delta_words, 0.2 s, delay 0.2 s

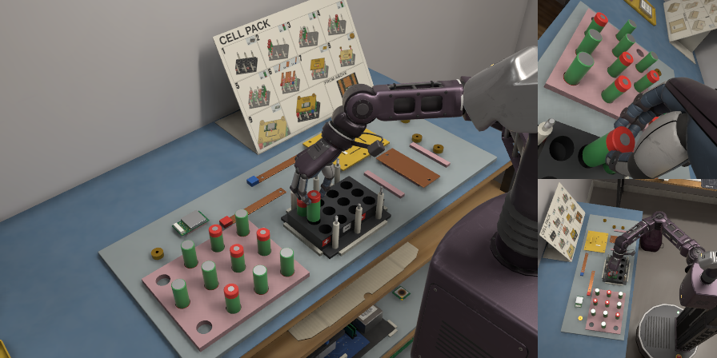R 56 732 811, 0 100 0, -93 0 -36, 19, tips 13 24 104, 20 56 105, 5 56 105, -9 36 47, -18 35 42. Base. Camera 1708, -3 65 76, 100 4 0

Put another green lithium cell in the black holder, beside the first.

R right 1 down 11 near 1 tipaway 0 close 15t501513496i499492498m500494497r500500500l501499501 B500500500
